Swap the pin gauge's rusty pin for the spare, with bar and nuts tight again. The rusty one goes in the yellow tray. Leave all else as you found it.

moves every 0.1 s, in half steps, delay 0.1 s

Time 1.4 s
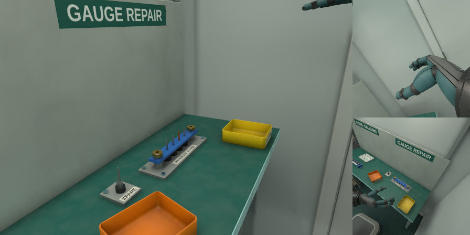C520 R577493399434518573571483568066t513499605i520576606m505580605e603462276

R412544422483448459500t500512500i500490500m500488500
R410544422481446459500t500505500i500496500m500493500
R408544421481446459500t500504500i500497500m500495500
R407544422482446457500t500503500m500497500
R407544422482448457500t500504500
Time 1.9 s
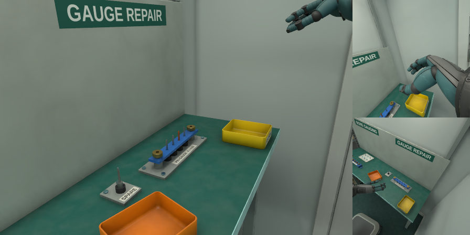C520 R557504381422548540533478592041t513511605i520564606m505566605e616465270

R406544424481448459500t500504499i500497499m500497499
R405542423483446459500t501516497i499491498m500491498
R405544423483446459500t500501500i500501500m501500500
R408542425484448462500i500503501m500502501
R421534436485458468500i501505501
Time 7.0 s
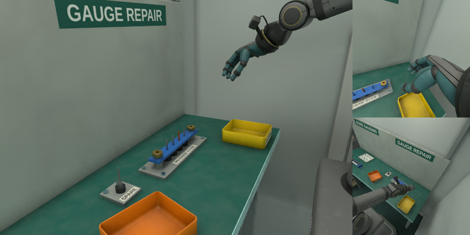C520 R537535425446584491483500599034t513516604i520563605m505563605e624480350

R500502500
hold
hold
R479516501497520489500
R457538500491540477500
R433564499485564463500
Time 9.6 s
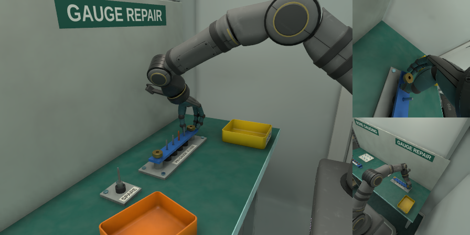C520 R509574426500600500578500562034t513516604i520563605m505563605e553500371

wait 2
Rt500503500i500497500m500497500
Rt500506500i500491500m500495500
R500498500500498500500i500494500m500495500
Rt500505500i500494500m500494500
R502498501500496500500t500504500i500496500m500494500
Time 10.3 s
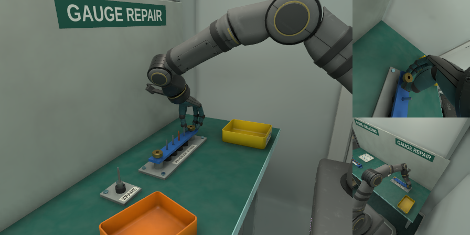C520 R509574426500600500578500562025t513520604i520557606m505559606e554499371

Rt500504500i500499500
Rt501513496i499492497m500494497
R501498498500496500500t503528489i498486495m500488494
R501498498500486500500t503530486i497485494m499487493
R504498497500476500500t503530487i497485495
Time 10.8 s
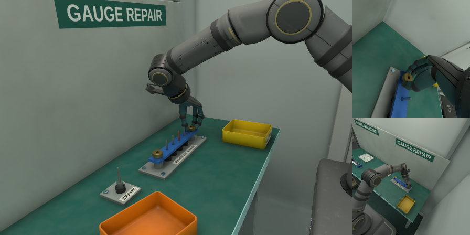C520 R509574425500600500577500564018t513523604i521554605m505554605e554499370

R505498498500466500500
R505498498500458500500t504532484i497482493m500485493
R505498498500454500500t503534482i497480492m500485493
R504498500500454500500t502535482
R504498502500454500500t499532484m500487494
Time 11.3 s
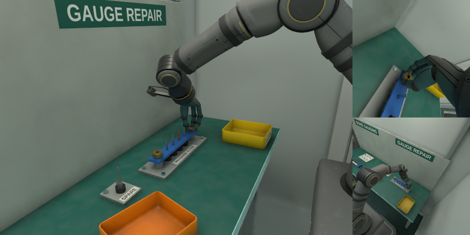C520 R509574425500600500558500581016t517525604i520555605m504552604e558493368

R502498501500454500500t498530486i497481493m501489495
R501498503500454500500t497527487i498483493m501490495
R499498502500448500500t496525489i498484494m501491496
R499498502498424499500t496523491i498486495m501492496
R499498502498396499500t498522491i497488496
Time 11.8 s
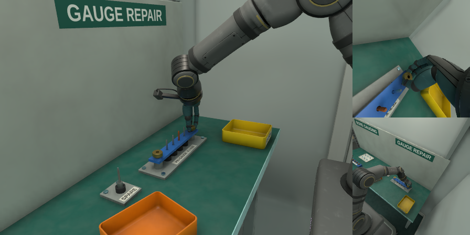C520 R509574425500600500531500595017t515525604i520555605m504553605e564488366

R502498501500378500500
R503498499499374502500t502524490i498487495m500489495
R503500499499384502500t503528487i498484494m499487494
R502500501500400500500t504531485i497482493m499484493
R502500501502412501500t505534482i497480492m499482491
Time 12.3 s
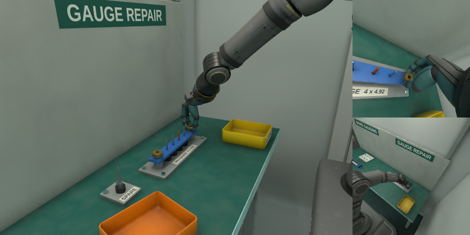C520 R509574425501600499446501584017t511525603i520555605m505555605e578482368

R502500501500412500500t506535481i497479491m500481490
R500500500497404501500m500481491e590546621
R498498499497394501500t506534482i494481492
R498496499496380503500t508532484i493485494m496481492
R499494502498370504500t511529487i494488496m496484494
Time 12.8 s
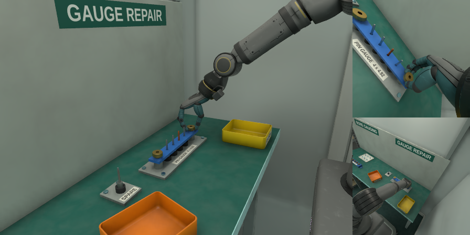C520 R509575425502600500407502536014t507526603i525551604m509556605e594488388

R500494504498366504500t512527489i497488496m497486495
R499496502496364503500t510524490i496489496m498488495
R500498500497364501500t506521492i497489496m499490496
R501498498497362501500t503518494i498490497m500492497
R501498498498362499500t501520493i498487496m500491497
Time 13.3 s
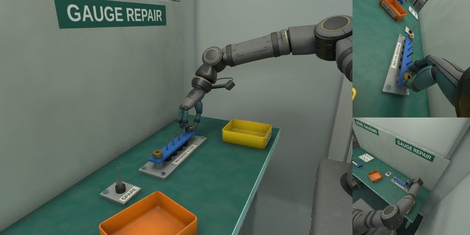C520 R509574426500600501424501434017t515525604i520555605m505554605e595514410

R502498496498370499500t501525489i498484494m500489495
R502498496499410497500t501526489i497484494m500488495
R502498496499454497500t502530487i497481493m500485494
Rt503533484i496480492m500484493
Rt503534484
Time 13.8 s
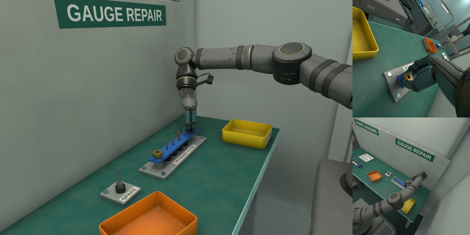C520 R509574426499600500493500400017t515524604i520554605m504554605e572526408

Rt502531486i497482494m500486494
Rt501523491i499487496m500490496
Rt500508498i500495499m500497499
R503498499500510500500t501500500i499501500m500501500
R503498499500546500500t500499500i499502500
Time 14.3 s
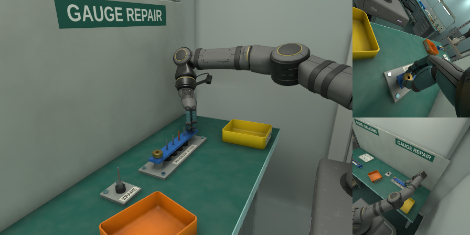C520 R509574425500600500497500400018t514523604i520554606m505553605e571526407

R502498501500588500500t501499500i499502500m500502500
R502498501500618500500t501499500i500502500m500502500e630444523
R500498500499630502500t501496499i500505499m500505499
R501498498499634502500t499496499i501505499m500505499
R501498498499634502500t499498500m500504500
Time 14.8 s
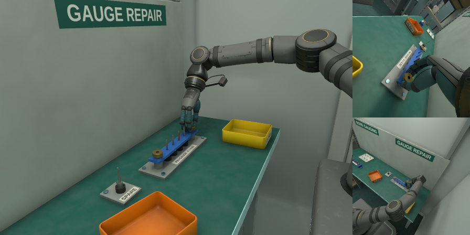C520 R509574426500600501440501420025t515520604i519558606m505557605e590518411

R503500499499634502500i500501500
R501500498499632502500t499500501
R502502501499626502500
R500502500500618500500
R501500503502608501500
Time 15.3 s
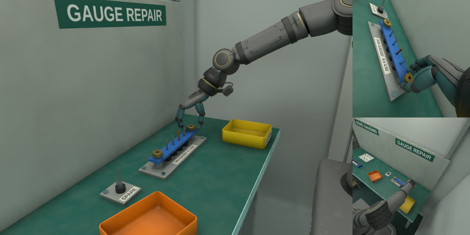C520 R509574425501600500400501507031t513518605i520561605m505561605e599494395

R501496503501598503500e418446380
R500494504501590503500i500501501
R496494503501590503500m501499500e436486419
R497494501503598499500
R498494504503608499500
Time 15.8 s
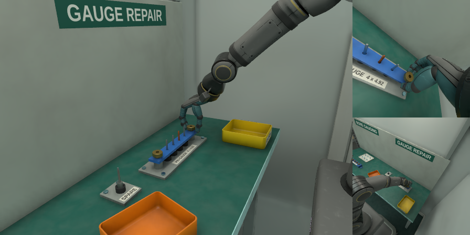C520 R509574425500600498432501573031t513518605i520561606m505562605e581482371

R497496505504618497500
R498498504504626497500
R499500502504630497500
R500500500502632496500
R500502500501632498500
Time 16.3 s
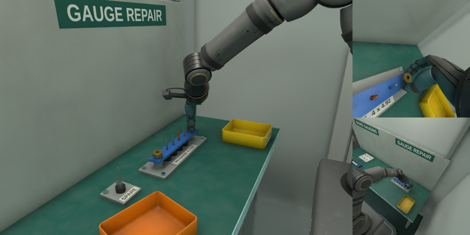C520 R509574426499600499504501600031t513518605i520561606m506561605e567486366

R499502497501620498500
R499502497501582498500
hold
hold
hold
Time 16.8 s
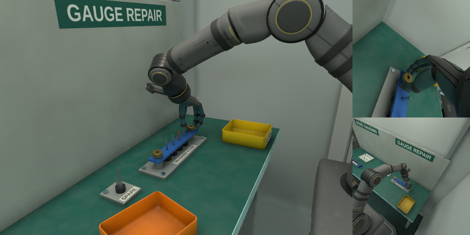C520 R509574425500600500577500563031t513518605i520561606m506561605e554499370

Rt500501500i500498500
Rt500506500i500494500m500495500
hold
R502500501500498500500m500495500
R502500501500490500500t501512497i499493498m499495498
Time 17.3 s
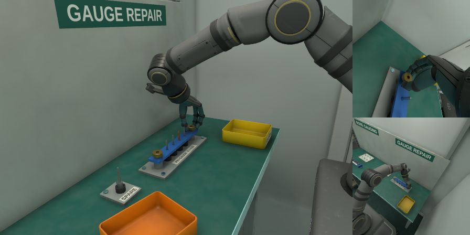C520 R509574425500600500579500562023t513521605i520556606m506557605e554499370

R501498503500452500500t502527489i498486495m499489495
R499498502500412500500t503534484i498483493m499486493
R501498503500382500500t503529487i498485494m500489495
R501498503500372500500t504527489i498485495m500489496
R501498503500368500500t504523491i498487496m500491497
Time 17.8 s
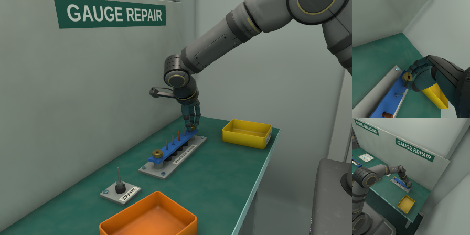C520 R509574425500600500537500593018t511524604i520555605m505554604e560491367

R500498500500368500500t504519493i499490497m500494498
R500498500500376500500t503514496i500492498m500496499
R499500497498386499500t502510497i500494498m500498499
R498500499498396499500t501507499i499495499m500498500
R498500499500406500500t501504499i499495499m500499500
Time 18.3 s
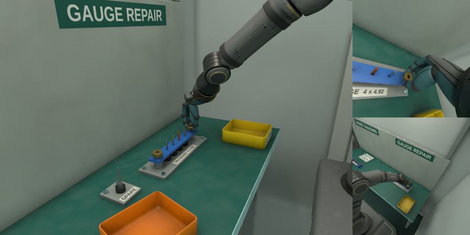C520 R509574425501600499447501585019t513524604i520556605m506556605e576482366

R500500500499414502500t501508498i499492498m500496499
R500502500499416502500t502514496i499489497m500493497
R498500499497406501500t502516495i499488497m499492497e586550620
R499498497497394501500t503520493i498486496m499490496
R499496497496382503500t503521493
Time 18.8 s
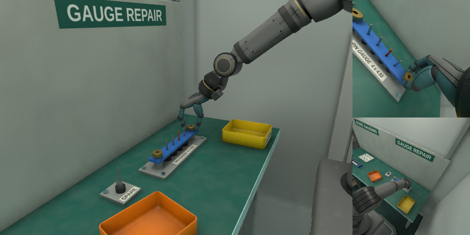C520 R509574426502600501405501532019t512524604i520556605m505555604e591485384

R499496497496374503500m500491497
R500496500496370503500t504520493i498488496m500492497
R501498498497368501500t504517494i499490497m500494498
R501498498497368501500t503513496i499492498m500496499
R502498496498368499500t502511497i499493498m501497499
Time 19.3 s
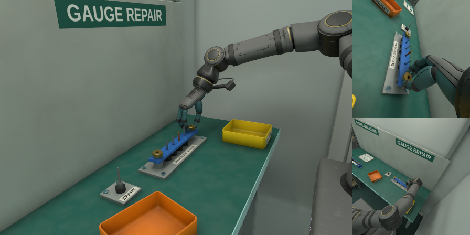C520 R509574426500600501419501441018t513524604i520555605m505554605e599509408

R502498496498368499500t502509497i499494498m501498499
R502500496499372497500t501508498
R504498497499408497500t501507498m500498499
R504498497499452497500t501511497i499492498m500496499
Rt502518494i499490497m500494498
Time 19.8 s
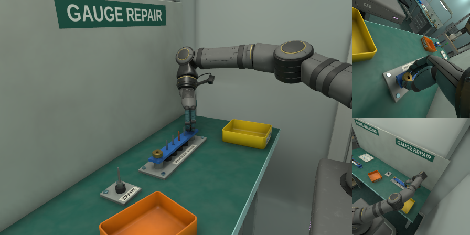C520 R509574426500600500493500400020t513523604i520555605m505555605e573525408

Rt503523492i498488496m500492497
Rt503522493i498489497
Rt503517495i499491498m499494498
Rt501506498i500497499m500498499
R503498499500506500500t500499500i501500500m500501500
R502498501500542500500t500499500i500501500m500502500
R502498501502586501500t500499500i500502500m500502500
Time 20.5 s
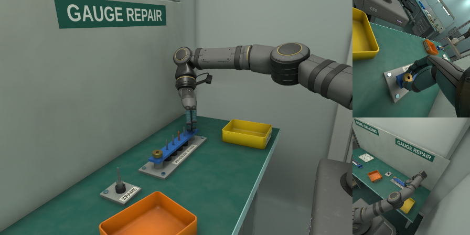C520 R509574425500600500496500400021t512521604i520555605m505555605e571526407

R502498501500618500500t501498500i500503500m500503500e631444526
R503498499500630500500t501497500i500504500m500503500
R501498498497634501500
R501500498499634502500m500502500
R501502498499634502500
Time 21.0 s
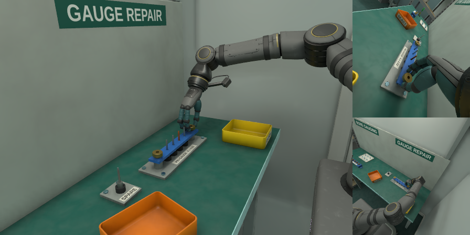C520 R509573426500600501427501432028t513519604i520559605m505559605e594514410

R501502498499634502500
R503502499499628502500
R503502499500620500500m500501500
R502500501500608500500
R501496503502598501500e418446380
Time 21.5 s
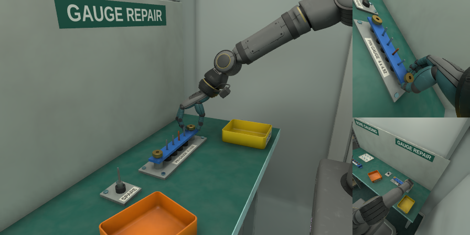C520 R509574425501600500401501515029t513518604i520560606m505560605e595489390

R498494504501590503500i500501500
R499494502501590503500
R497494501502596501500e439496432
R498494504503606499500
R499496506504618497500
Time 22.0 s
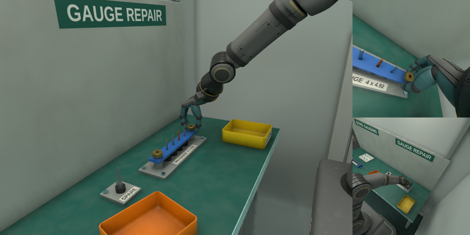C520 R509574425500600498442501581030t513518604i520561605m505561605e579482368

R499498506504626497500
R499500502504630497500
R500502500502632496500
R501502498502632496500
R501502498499624497500
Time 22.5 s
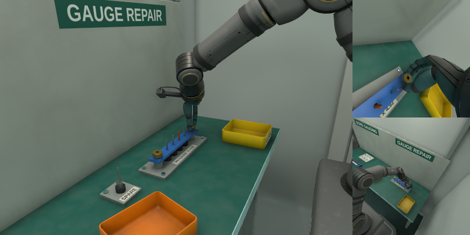C520 R509573426499600500531501595030t513518604i520561605m505561605e564488366

R499502497499586497500
R501502498500544500500
hold
R502500501500502500500
hold
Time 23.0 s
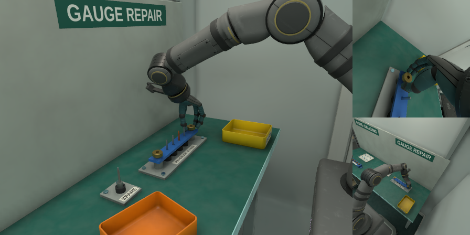C520 R509574425500600500579500561030t513518604i520561605m505561605e554499370

hold
Rt500503500i500497500m500498500
R500500500500498500500t500505500i500495500m500496500
R500500500500496500500i500495500m500496500
R500500500500490500500t500504500i500496500m500496500
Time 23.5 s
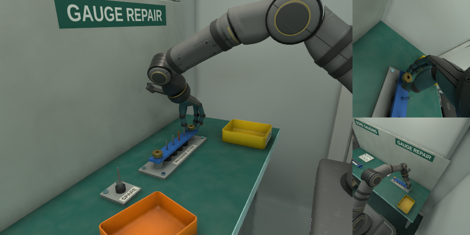C520 R509574425500600500579500562025t513521604i520558605m505558605e553499370

R501498503500454500500t500508498i499495499m500497499
R501498503500412500500t502522492i498489496m499491496
R502498501500382500500t503526490i498487496m499490496e575430481
R502498501500372500500t503527489i498487496m500489496
R502498501500368500500t503529487i498485495m500488495
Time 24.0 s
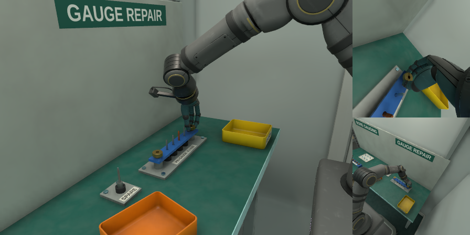C520 R509574425500600500537500593018t513524604i520555605m505555604e560491367

R502498501500370500500i498485494
R502498501500376500500t502528487m500489495
R502498501499386502500t501523491i498488496m500491497
R502500501499396502500t500518493i499490497m500494497
R502500501500408500500t500515495i499491498m500494498
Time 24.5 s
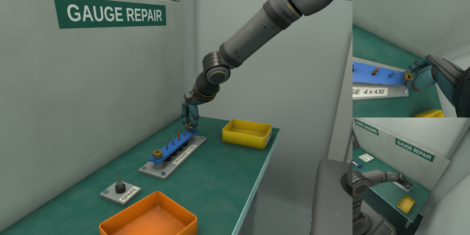C520 R509574425501600499447501585018t513525604i520556605m505556604e576482367

R501500503500416500500t500512496i499493498m500495498
R499500502500416500500t501510497e571526593
R499500502497406501500t501511497i498492498m500494498
R498498499497394501500t502517494i498489497m500492497
R499496502496382503500t503525489i498485495m500488495
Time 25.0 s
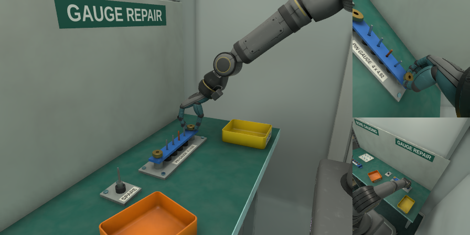C520 R509574425502600501405502532019t512525604i520555605m505556604e591485383

R499496502496374503500t503527488m500487495
R499496502496370503500t504529488i498484495m500486495
R500496500498368504500t504528488i498485495m500487495
R500498500497368501500t503525490i498487496m499489496
R500498500498368499500t502520493i498490497m499492497
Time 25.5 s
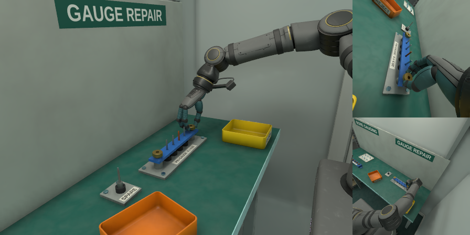C520 R509573426500600501419500441017t512524604i521554605m506555604e598509407

R501498498498368499500t502514496i498493498m500495498
R501500498498372499500t501510497i498495498m501497499
R501500498499408497500t500507499i499496499m501498500
R502498496499450497500t500505499i499496499m500499500
Rt500508498i499495499m500497499
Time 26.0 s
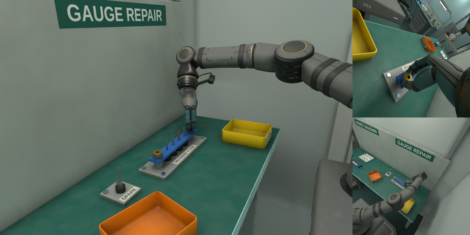C520 R509573426499600500489500401019t513523604i520555605m506555605e574525408

Rt500509498
hold
Rt501508498i500497499m500498499
R501500498501502498500t500503500i500499500m500499500
R500500500501508498500t500499500i500501500m500501500
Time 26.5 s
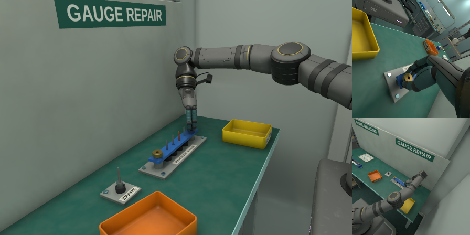C520 R509573425500600500497500400020t512522605i520554605m505555605e571526407

R500498500500542500500t500499500i500502500m500502500
R500498500500584500500t500498500i500502500m500502500
R502498501500616500500t500498500i500503500m500503500e629444525
R503498499500630500500t500497500i500504500m500503500
R501498498499632502500
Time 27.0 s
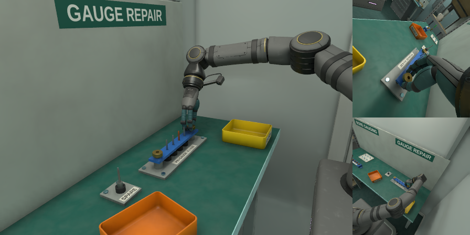C520 R509573426501600501449501414025t512520605i520558606m505558605e584520410

R501498498499632502500
R500500500499632502500
R502502501499632502500m500501501
R503504499499626502500
R502504501500618500500m500501500
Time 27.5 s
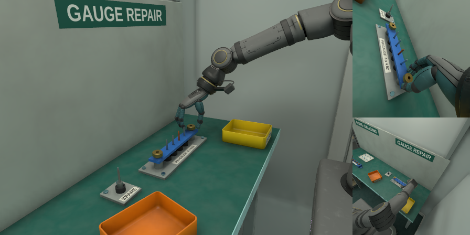C520 R509573425501600500401501486030t512518605i520560606m505560605e600499401

R499500502502608501500
R498494504502598501500e417444378
R498492504501592503500
R497492501501590503500e434484414
R497492501502596501500e440496433
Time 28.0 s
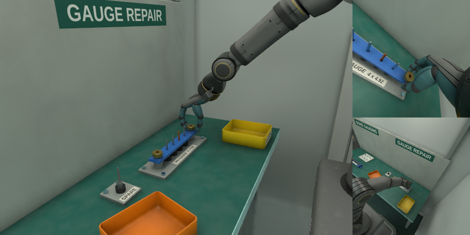C520 R510574425501600498426502568030t512518605i520560605m505561605e584482375

R498494504503606499500e443508454
R497496505505618498500
R497498505505626498500
R498500504504630497500
R499500502502632496500
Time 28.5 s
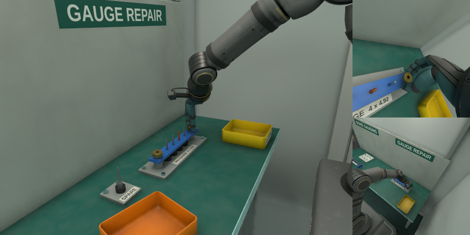C520 R509573425499600499492501600030t512518605i520560605m505561605e571484365

R499500497500632496500
R499502497499624497500
R499502497501586498500
hold
hold
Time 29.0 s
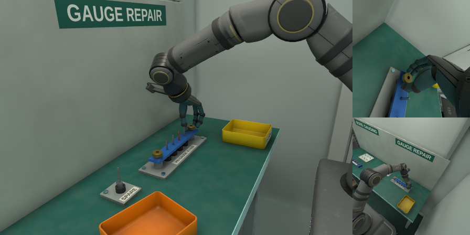C520 R509573425500600500577500563030t512518605i520560605m505561605e554498369

hold
hold
Rt501506500i500494500m500495500
hold
R500498500500498500500
R500498500500490500500t500505498i499498499
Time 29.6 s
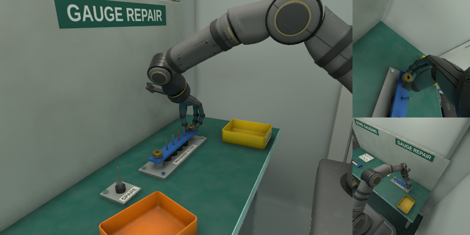C520 R509573425500600500579500562023t513521605i520556606m505557605e553499370

R502500501500454500500t502518494i499492497m500494497
R501500503500412500500t503528489i498486495m499489495
R502498501500382500500t504532486i498483494m499487494
R502498501500370500500t504534483i497482493m499486494
R502498501500368500500t504533484i497483494m500488495
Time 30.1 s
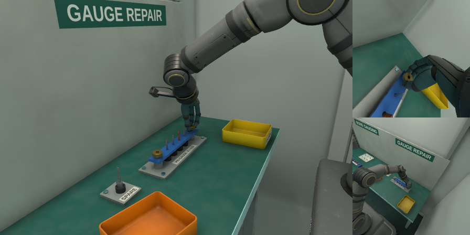C520 R509574425500600500537500593017t513524604i520555605m504554604e560491366

R502498501500370500500t503529487i498485495m500489496
R502498501498376499500t502525490i499487496m501491497
R500500500498384499500t500520493i499489497m501494498
R500500500500396500500t499513496i498492498m501496498
R500500500499408502500t499509498i498494499m500498499
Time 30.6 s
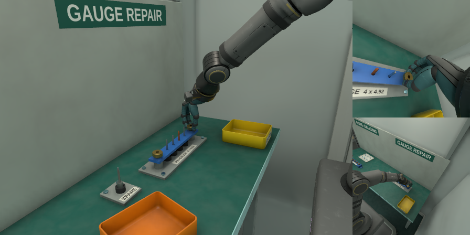C520 R509574425501600499447501585018t513525604i521556605m505555605e576482366

R499500502500416500500t500505499i499496499m500499500
R499500502500416500500i499495498m500498499
R500502500499406502500t501508498i499493498m500496499
R500498500497394501500t501513496i499491498m500494498e587574631
R499496502496382503500t502521492i498488496m500490496
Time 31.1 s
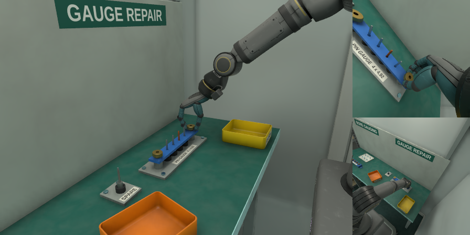C520 R509574425502600501406501533019t512524604i520556605m505556604e591485383

R499496502498374504500t503525489i498486495m500488495
R499496502498368504500t503525490m500489496
R499496502499368502500i498486496m500489496
R498498499498368499500i498487496
R498498499498368499500t501521493i498489497m500492497
